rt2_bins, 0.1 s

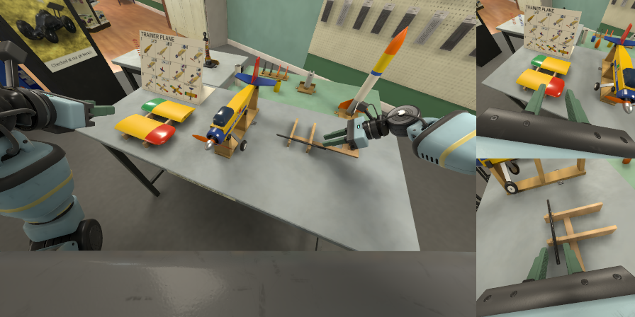R 605 -342 76, 30 66 -69, 91 -41 0, 30. L 521 348 282, 83 -6 -56, -18 -97 -17, 39. Base. Head 0 53. Camera 180 0 522, 60 0 -80, 0 -100 0

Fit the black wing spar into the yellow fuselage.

0 128 130 126 128 128 128 185 128 128 128 128 128 128 165 128 128 128 128 128
